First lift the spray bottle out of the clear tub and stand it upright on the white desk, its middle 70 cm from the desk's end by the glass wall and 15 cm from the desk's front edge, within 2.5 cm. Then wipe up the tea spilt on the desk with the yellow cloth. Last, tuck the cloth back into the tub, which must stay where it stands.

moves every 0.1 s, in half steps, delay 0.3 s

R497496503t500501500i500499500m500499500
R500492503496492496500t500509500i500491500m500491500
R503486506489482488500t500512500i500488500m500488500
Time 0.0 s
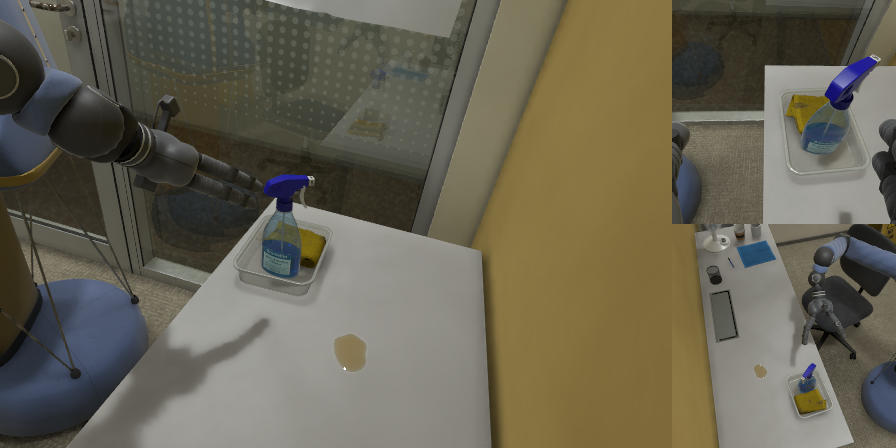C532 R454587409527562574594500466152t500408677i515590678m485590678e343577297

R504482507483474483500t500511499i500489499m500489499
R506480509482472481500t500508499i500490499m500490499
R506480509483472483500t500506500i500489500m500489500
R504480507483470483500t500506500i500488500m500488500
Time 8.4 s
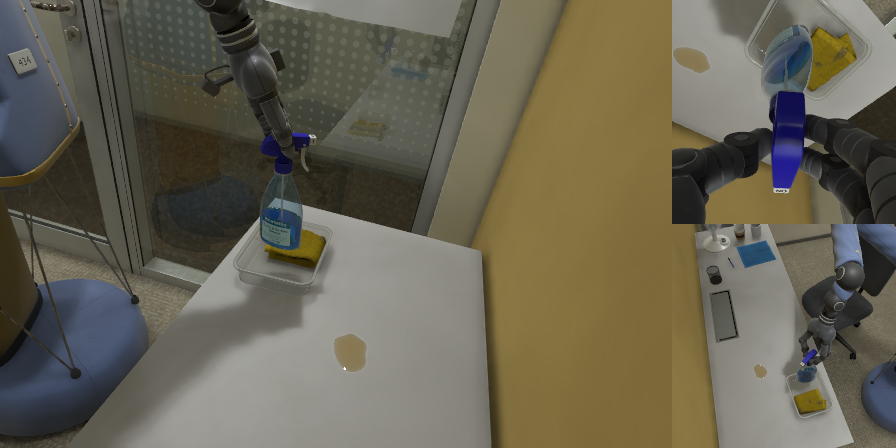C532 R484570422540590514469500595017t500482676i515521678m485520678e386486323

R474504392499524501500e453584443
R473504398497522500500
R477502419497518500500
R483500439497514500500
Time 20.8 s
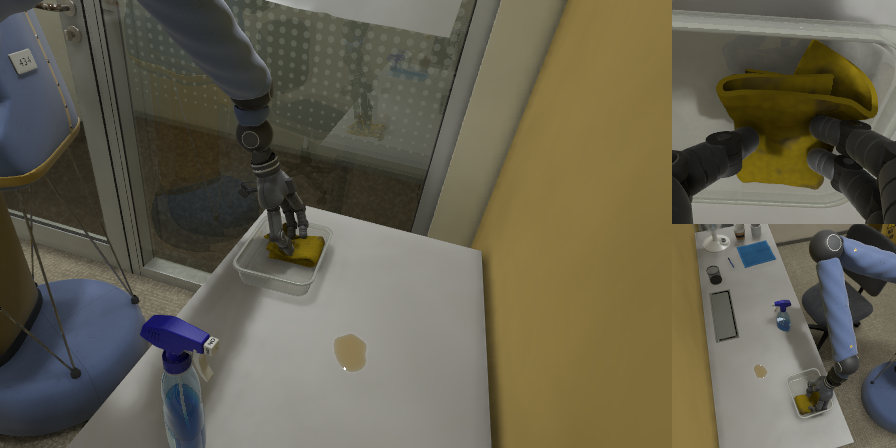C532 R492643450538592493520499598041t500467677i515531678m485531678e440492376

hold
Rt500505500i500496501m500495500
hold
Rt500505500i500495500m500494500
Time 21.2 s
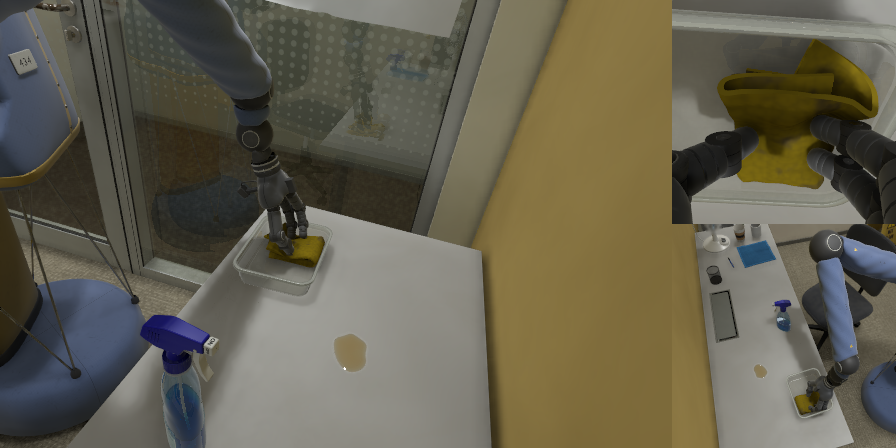C532 R492643450538592493520500598042t500467677i515531678m485531678e441492377

Rt500505500i500495500m500494500
Rt500505500i500495500m500494500
Rt500505500i500495500m500494500
Rt500505500i500495500m500494500
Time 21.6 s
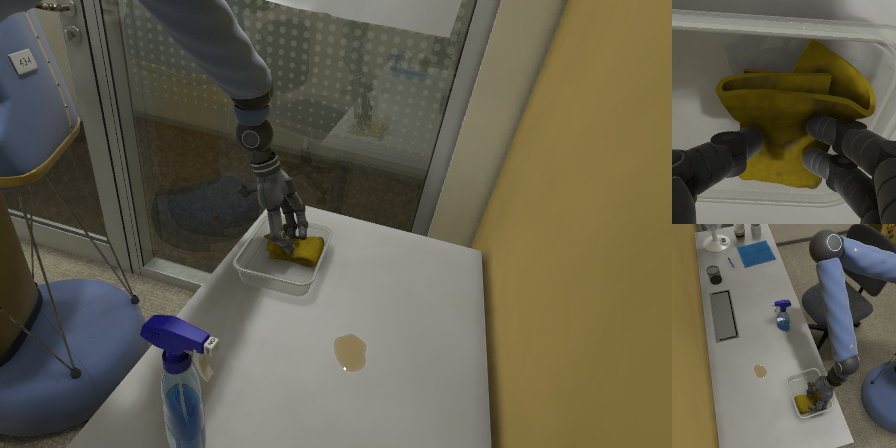C532 R492643450538592493520500598031t500472677i515527678m485526678e441492377

Rt500506499i500495500m500494499
Rt500506499m500493499
Rt500506499i500495500m500494499
Ri500495500m500494500
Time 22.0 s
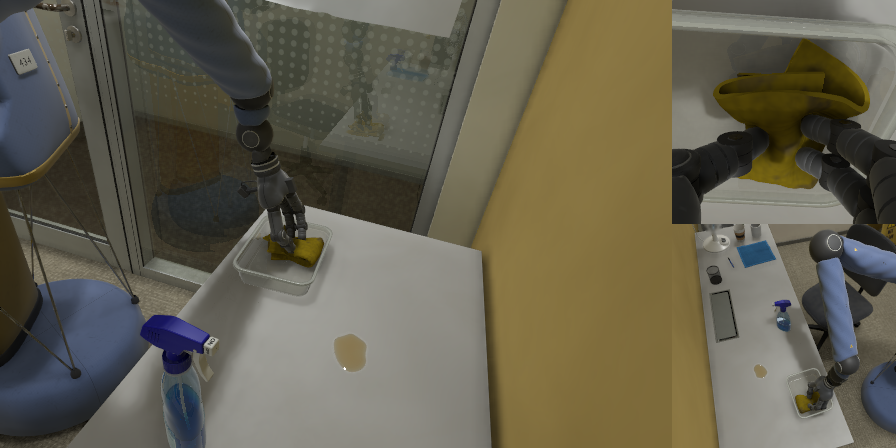C532 R492643450538592493520500598022t500477677i515522678m485520679e441492377

Rt500500499i500495500m500494500
Ri500499500m500493499
Rm500492499
Rt500501500m500492499
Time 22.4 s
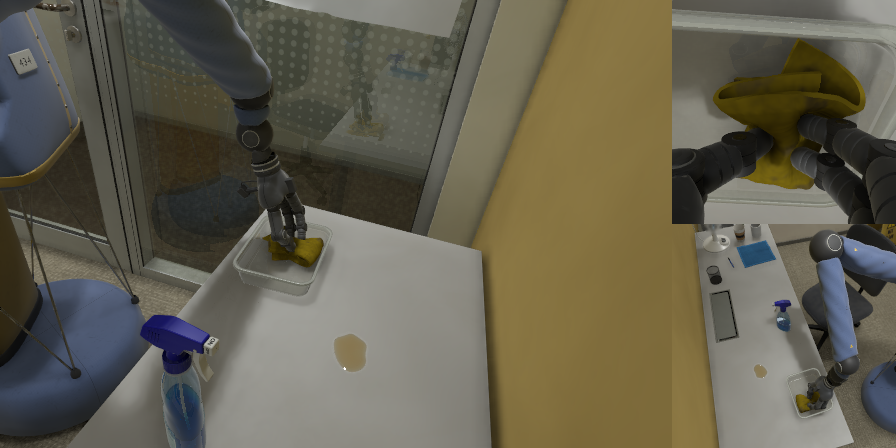C532 R492643450538592493520500598017t500479677i515520678m485516679e441492377

Rt500501500m500492499
Rt500501500m500492499
Rm500491498
Rt500511496i500493498m500490495
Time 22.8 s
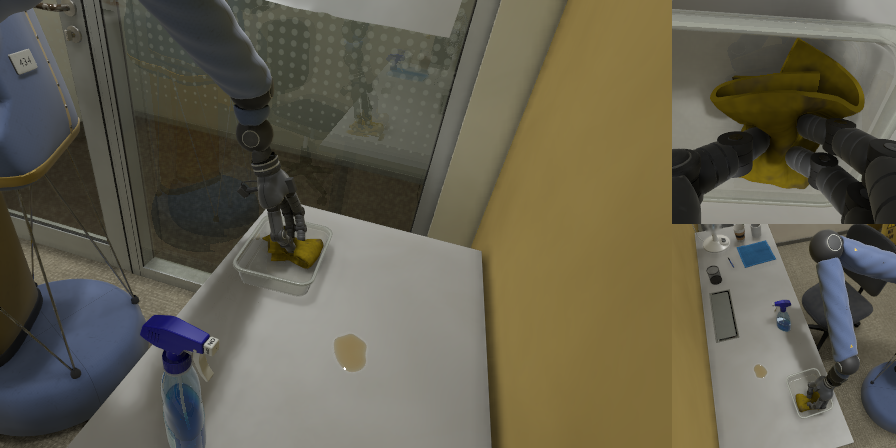C532 R492643450538592493520500598018t500476677i515520678m485511680e441492377

Rt500523491i500484494m500482491
Rt500532484i500477490m500475486
hold
Rt500527486i500482492
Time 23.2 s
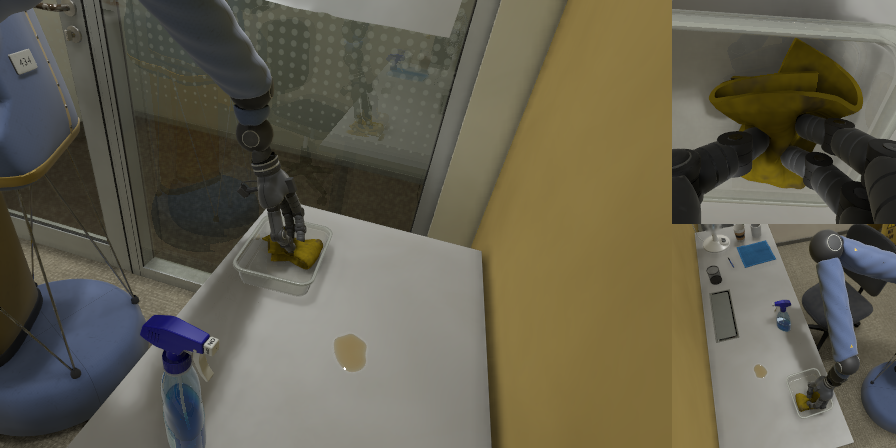C532 R492643450538592492520500598010t500479676i515515677m485507678e441492377

Rt500527487
hold
hold
hold
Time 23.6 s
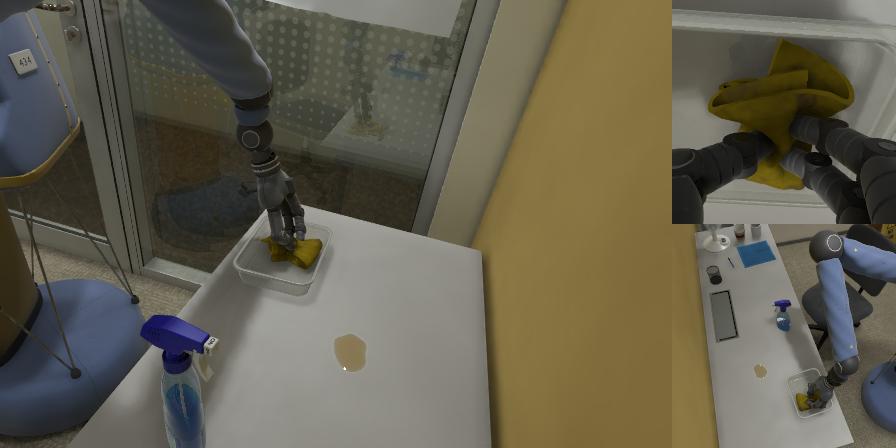C532 R492643450538592492520500598006t500482675i515513676m485507678e441492377

hold
hold
hold
hold
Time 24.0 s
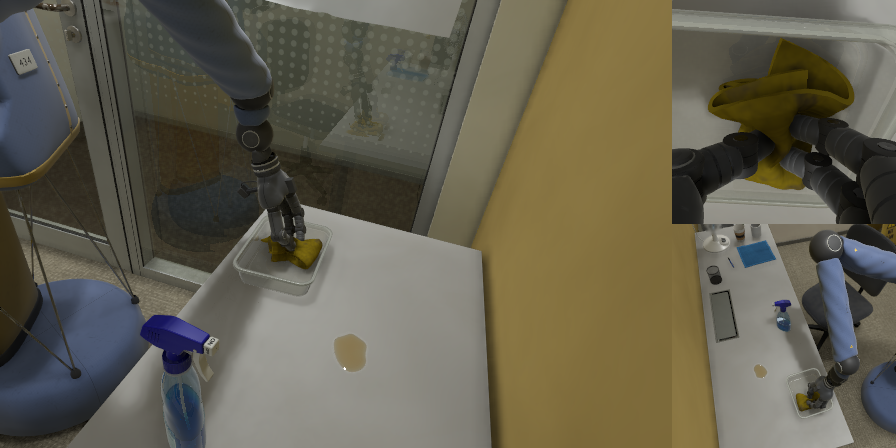C532 R492643450538592492520500598006t500482675i515513676m485507678e441492377

hold
hold
hold
R497474500
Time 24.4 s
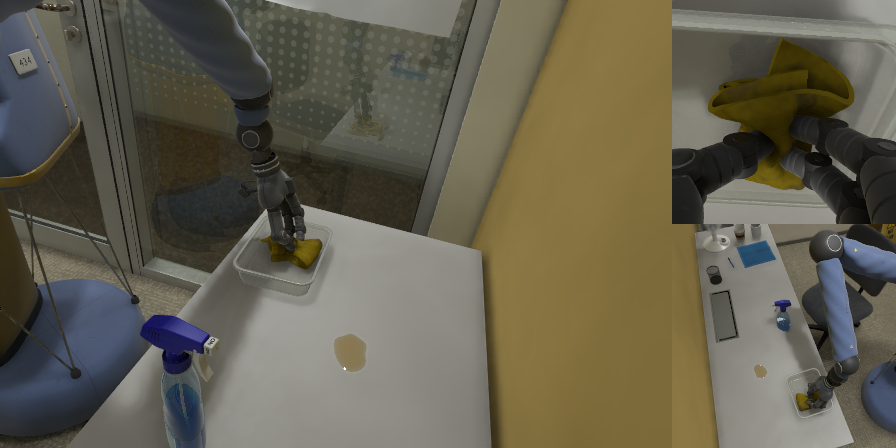C532 R492643450538592492520500598006t500482675i515513676m485507678e441492377

R497446500
R499418501e469466477
R497406503e470486457
R499396501e465484456
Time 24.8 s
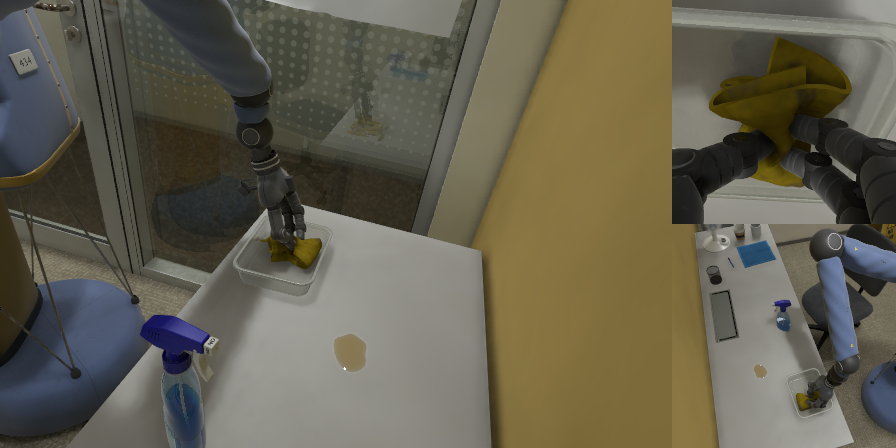C532 R492638450538592492520500598005t500482675i515512676m485507678e438489376

R504392493500502500500e458468463
R517400475499502499500e454466461
R533420451
R548456429
